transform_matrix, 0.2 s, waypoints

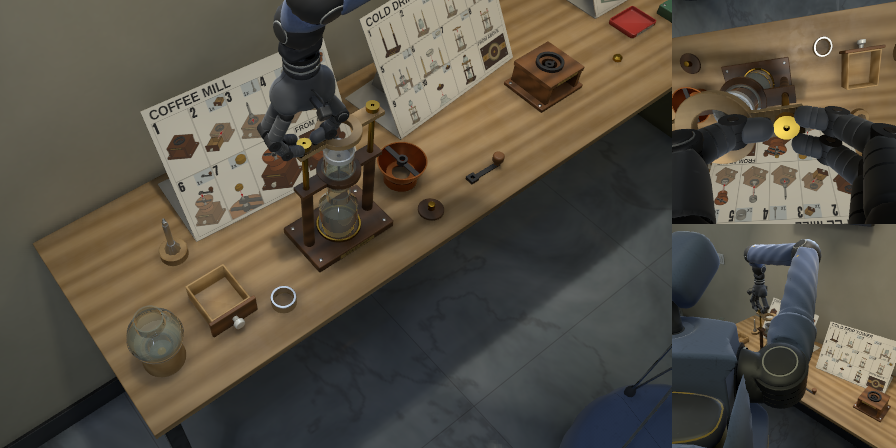R 969 -70 1099, 0 1 -100, 77 64 1, 18, tips 0 -21 158, 15 19 160, -15 19 160. Base. Camera 706 772 2059, 14 -58 -81, -97 -24 0
matrix: -0.638 0.770 -0.001 0.969 0.770 0.638 0.010 -0.070 0.008 0.005 -1.000 1.099; gripper: 0.018; thumb: 0.000 -0.021 0.158; index: 0.015 0.019 0.160; middle: -0.015 0.019 0.160
base: 0.000 0.000 0.000

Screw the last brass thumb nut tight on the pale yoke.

matrix: -0.628 0.778 -0.001 0.969 0.778 0.628 0.009 -0.070 0.008 0.005 -1.000 1.119; gripper: 0.036; thumb: 0.000 -0.029 0.158; index: 0.015 0.030 0.160; middle: -0.015 0.028 0.159
base: 0.000 0.000 0.001
